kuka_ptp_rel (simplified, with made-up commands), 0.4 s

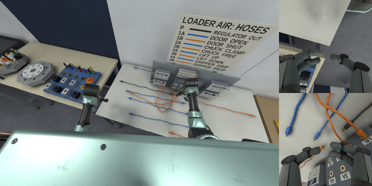R joints 12 9 88 -3 -92 -29, 512 -348 84, 12 -22 -97, 89 46 1, 21, tips 0 -20 129, 12 19 131, -12 19 130. L joints -7 11 117 -4 -110 2, 371 339 126, -1 26 -97, -100 -3 0, 22, tips 0 20 129, 12 -19 130, -12 -19 131. Torso joints 862. Base. Camera 120 4 787, 50 3 -87, 6 -100 0

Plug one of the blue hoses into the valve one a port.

R: PTP_REL {A1 1.74, A2 0.36, A3 -2.75, A4 -1.81, A5 -5.23, A6 25.34}
R: GRIP(21.6)
L: PTP_REL {A1 -0.03, A2 -0.01, A3 0.05, A4 -0.01, A5 -0.01, A6 0.00}
